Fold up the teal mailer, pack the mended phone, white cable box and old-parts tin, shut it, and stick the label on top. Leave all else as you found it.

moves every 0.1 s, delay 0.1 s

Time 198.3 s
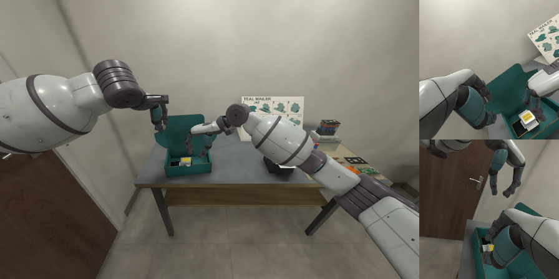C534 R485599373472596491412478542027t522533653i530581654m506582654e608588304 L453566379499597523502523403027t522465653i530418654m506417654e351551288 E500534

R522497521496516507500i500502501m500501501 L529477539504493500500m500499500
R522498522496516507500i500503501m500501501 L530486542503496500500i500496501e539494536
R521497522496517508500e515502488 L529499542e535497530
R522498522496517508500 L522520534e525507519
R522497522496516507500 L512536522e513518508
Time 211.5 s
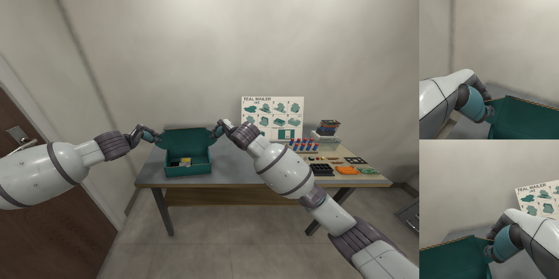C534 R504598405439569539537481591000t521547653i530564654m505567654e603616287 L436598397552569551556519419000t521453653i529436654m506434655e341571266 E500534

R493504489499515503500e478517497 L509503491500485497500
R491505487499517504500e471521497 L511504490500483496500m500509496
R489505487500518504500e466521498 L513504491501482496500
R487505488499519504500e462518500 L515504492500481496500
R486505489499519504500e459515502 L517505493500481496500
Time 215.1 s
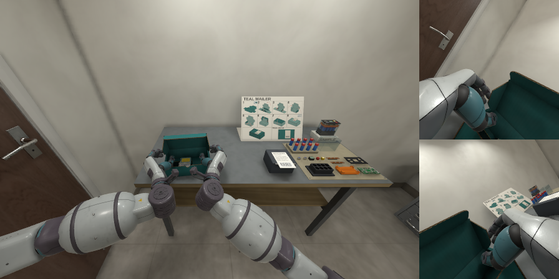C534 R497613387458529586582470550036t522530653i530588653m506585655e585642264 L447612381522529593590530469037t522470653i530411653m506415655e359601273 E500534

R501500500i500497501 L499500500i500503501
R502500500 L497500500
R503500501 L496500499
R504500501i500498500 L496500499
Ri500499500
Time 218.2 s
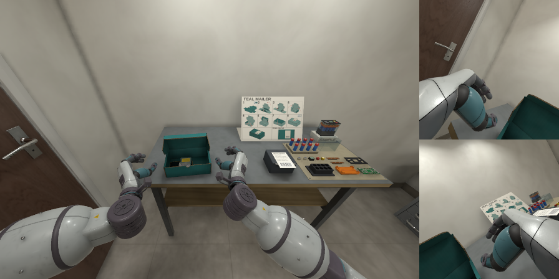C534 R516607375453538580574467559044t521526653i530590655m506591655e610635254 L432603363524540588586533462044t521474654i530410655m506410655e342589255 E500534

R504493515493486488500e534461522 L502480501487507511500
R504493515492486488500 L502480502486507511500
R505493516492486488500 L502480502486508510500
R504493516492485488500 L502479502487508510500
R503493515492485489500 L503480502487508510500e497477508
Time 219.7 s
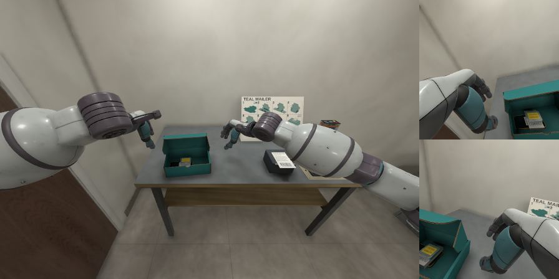C534 R520602397459590515489479597056t521520653i530596655m506596655e634577288 L442576368508596528537524410049t521477653i530407655m506407655e345561277 E500534

R495505519496484492500e483484522 L539495534490509504500e537495547
R491512521498483495500 L541497536491508503500e541497546
R486519522499482497500 L541496536492508502500e541495542
R484524522499481499500 L541497536492508502500e541494538
R481525520500481500500 L540499534493508502500e541494534
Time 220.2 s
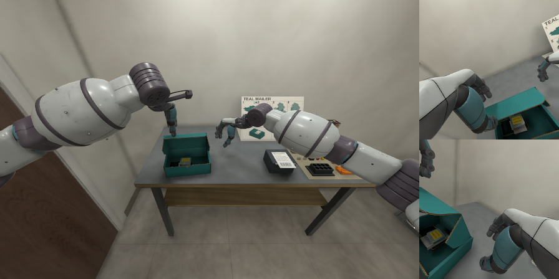C534 R516608407467594497456487589056t521520653i530596655m506596655e624571300 L463573385503600509520508402049t521477653i530407655m506407655e365557302 E500534

R475529516501482500500 L536510523494507502500e535500526
R468532511501484500500 L529519512496505502500e524506516
R461532501500488500500 L515516504498503501500
R460529493500492500500 L504506500
R474519493
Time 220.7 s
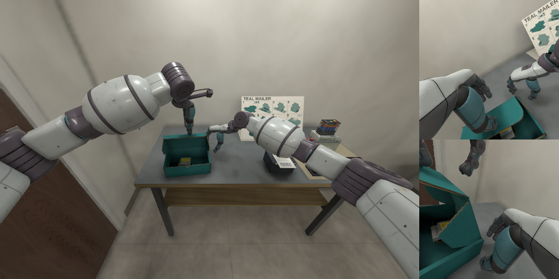C534 R500624411469594487433488573056t521520653i530596655m506596655e605579309 L477579393499600499511499401049t521477653i530407655m506407655e382556314 E500534

R491506497
hold
hold
hold
hold
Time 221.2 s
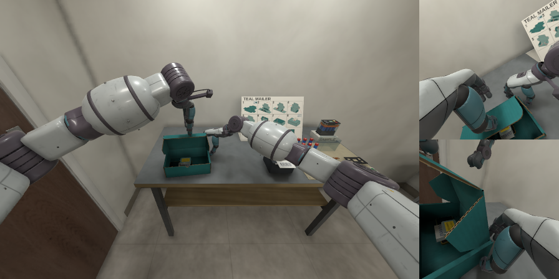C534 R495627411469594487432487572056t521520653i530596655m506596655e600582311 L477579393500600500511500401049t521477653i530407655m506407655e381557314 E500534

R499499500 L498501501
R499499500
hold
hold
R500500493500499500500 L501509494500499500500
R500500487500498500500 L501518487
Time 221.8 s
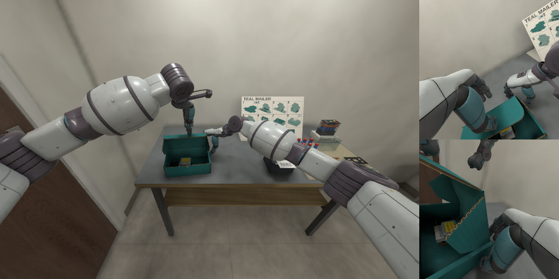C534 R495627411469594487432487572056t521520653i530596655m506596655e600582311 L477579393500600500511500401049t521477653i530407655m506407655e381557314 E500534

R500500490 L502527482500499500500
L502530481501499500500
R500500500500500500500 L502527484507500501500t501502501e489514489
L501521488514500502500e487511488
L502519488517500503500m500502499
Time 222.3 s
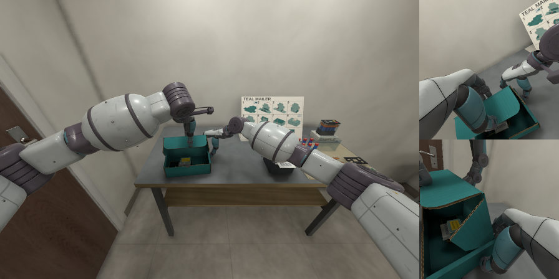C534 R495627407469594487430487571056t521520653i530596655m506596655e603582310 L478591386500600505512505401051t521477653i530406655m506405655e378564310 E500534

L501521489517500503500i499502500
L501516496518500502500m500502499
L500517501517500502500t500498499
L499518506510500502500t500497499m500501500
Rt501501501 L499519510m500500501e500506498
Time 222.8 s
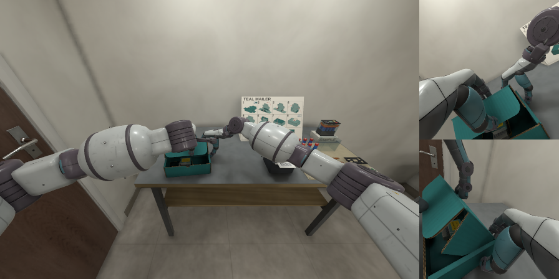C534 R495627407469594487430487571056t521520653i530596655m506596655e603582310 L478599383496593536512536407051t522479654i529407655m506407654e373572304 E500534

L499518512497500499500
L498517510493500499500
L499516505i501500500
L499514500499500500500
L500513496502500500500t500498500
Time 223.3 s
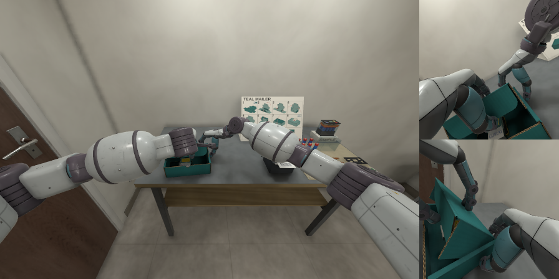C534 R495627407469594487430487571056t521520654i530596655m506596655e603582310 L478607387496595532511532406051t521478653i530407655m506407655e374574304 E500534

Rt500501499 L500512494503500500500m500501499
L503511490501500500500t500496500
L504509487498500500500t500497500m500502499e501502500
Rt501500500 L504507489494500499500t500493499i499506499m500505499e501498502
L503504493491500499500i499507499m500507499
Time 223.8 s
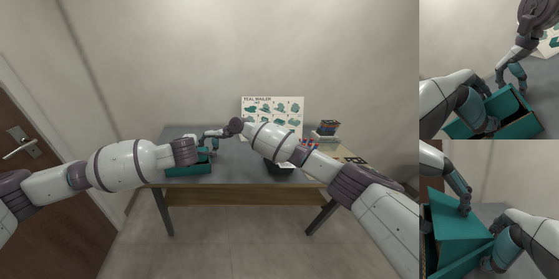C534 R495627407469594487430487571056t521520653i530596655m506596655e603582310 L479611383496594535511535407056t521479653i530403655m506402655e373577302 E500534

Rt501501500 L502503496489500498500
R502497501 L501504497488500498500t501495500
R513483506e507489500 L500506498486500498500t501495500m500505500
R527467510501501500500e515481499 L500507498484500498500t501496500m500504500
R534458505504504501500e528480491 L500507498485500498500t500494499i500504499m500504499
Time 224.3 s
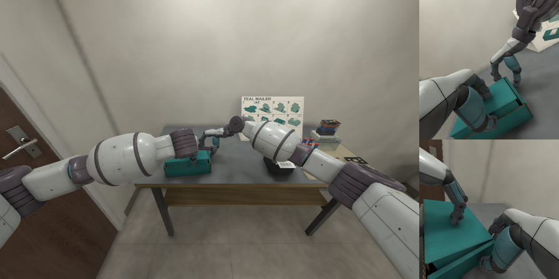C534 R497624408469594487430487571055t522520653i530596655m506596655e604581310 L479613379498599517512517402048t521475653i529409654m506405655e375576304 E500534

R534459494506507502500t499500500 L501507498489500498500t500494499i500503500m500505499
R530464484509511502500 L501507498494500499500t499505501i501496501m500501500
R525471478512513502500 L501509497i501496501m500499501
R521476474513514502500 L500510498i501496501
R520478474512514503500 L499507500m500499500
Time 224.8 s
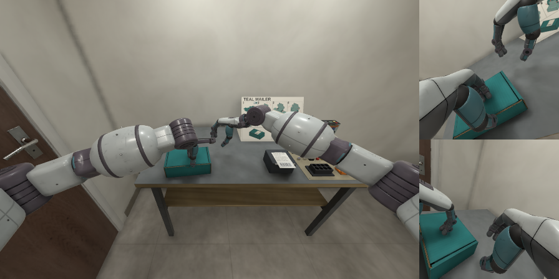C534 R513604405467594506442475578055t521520653i530596655m506596655e624573299 L479615379500600502512502401046t521475653i529407654m506408654e376575306 E500534

R520480474512514503500 L494491501498504500500
R523483474512513502500 L487474502498508500500m500499500e485482495
R529489471512513502500 L477469504500513500500i500501500e475478487
R536496469512513501500 L470478503501517500500e467483477
R541505469511512500500 L467488502501519499500e466487472
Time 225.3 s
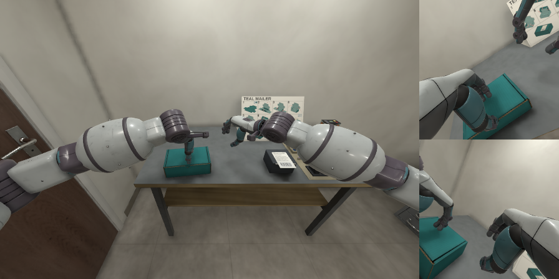C534 R526594390468588535465454582055t521520653i530596655m506596655e641576279 L474607378500600501501501400050t521477654i530405655m506407654e370570302 E500534

R544512471510511499500 L466491503501519499500
R547516472510511499500 L466492505501519499500
R547517472510511499500e524502446 L466492505501519499500
R546517472509511499500e522496448 L467492504501519499500
R545516473509510499500e519493450 L467491503501519499500
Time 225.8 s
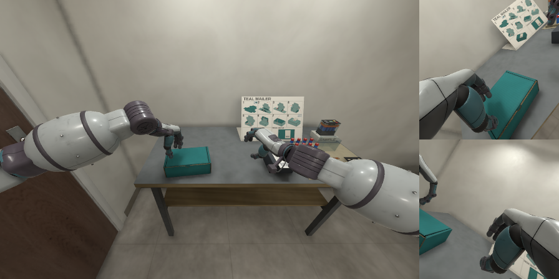C534 R549598375478579558481438577055t521520653i530596655m506596655e656580250 L457602381501600503466503406050t521477654i530406655m506407654e353564288 E500534

R544516474509510499500e517490453 L467492504501519499500
R544517474509511499500e515485457 L468493504501518499500
R546517473509511499500 L479495503501512499500
R547517473509511499500 L491498502
R547518473509511499500 L499501500
